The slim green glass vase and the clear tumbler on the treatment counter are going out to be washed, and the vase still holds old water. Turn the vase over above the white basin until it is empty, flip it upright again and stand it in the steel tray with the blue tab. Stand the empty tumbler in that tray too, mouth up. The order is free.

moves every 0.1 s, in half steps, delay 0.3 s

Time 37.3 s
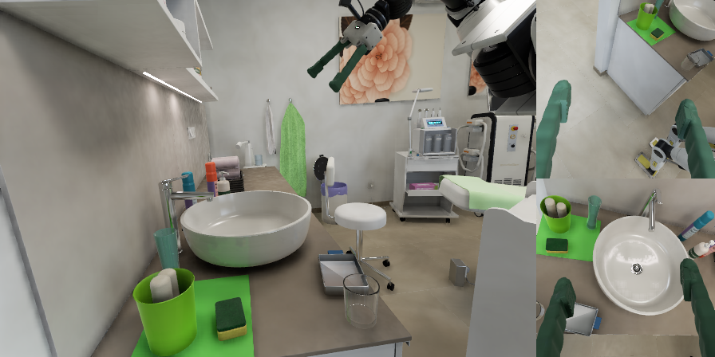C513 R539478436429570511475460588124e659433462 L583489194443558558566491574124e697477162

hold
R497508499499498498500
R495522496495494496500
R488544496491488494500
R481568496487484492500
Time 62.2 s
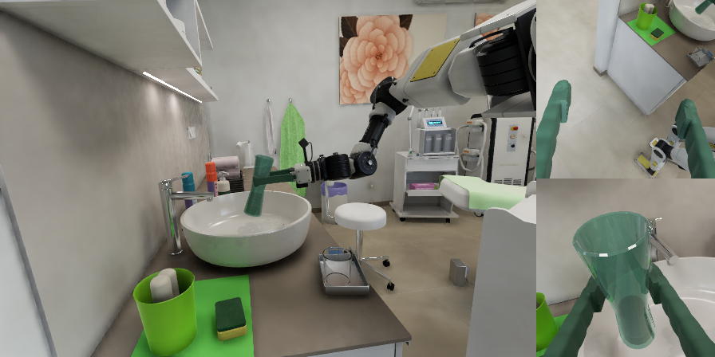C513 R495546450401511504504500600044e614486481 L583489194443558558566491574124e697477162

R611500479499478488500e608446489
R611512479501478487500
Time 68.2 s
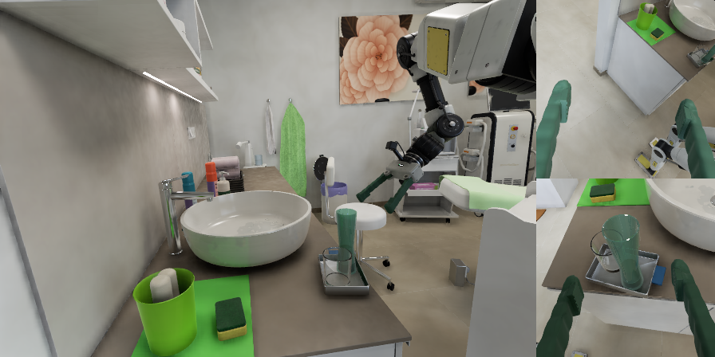C513 R577569438424559472465500594105e627453477 L583489194443558558566491574124e697477162

hold
hold
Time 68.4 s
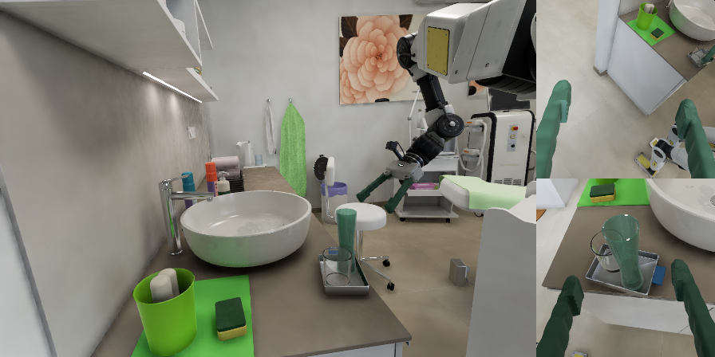C513 R577569438424559472465500594105e627453477 L583489194443558558566491574124e697477162

hold
hold
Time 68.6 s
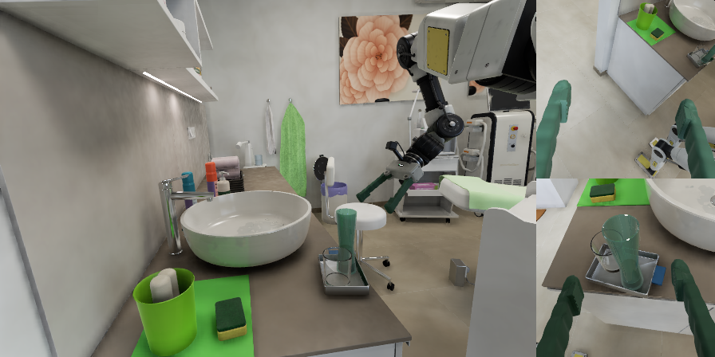C513 R577569438424559472465500594105e627453477 L583489194443558558566491574124e697477162

done
